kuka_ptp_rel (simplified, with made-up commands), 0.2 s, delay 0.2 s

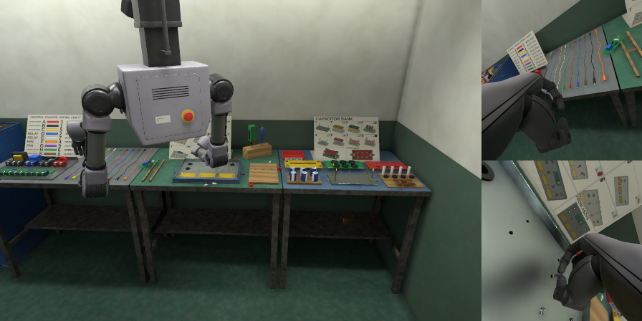R joints 9 2 72 -37 -61 35, 495 -395 820, -18 -32 -93, 87 -50 1, 0, tips 16 36 108, 22 54 110, 5 43 67, -12 41 60, -27 39 54. L joints 2 12 125 10 -89 6, 459 308 1007, 0 0 -100, -100 0 0, 6, tips 16 -31 108, 22 -61 109, 5 -43 74, -11 -40 66, -27 -38 60. Torso joints 552. Base. Camera -1110 245 1599, 82 -40 -40, -45 -90 -1

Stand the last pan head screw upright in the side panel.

R: PTP_REL {A1 0.06, A2 0.11, A3 -0.49, A4 -0.04, A5 0.37, A6 0.27}
R: GRIP(0.5)
L: GRIP(6.0)
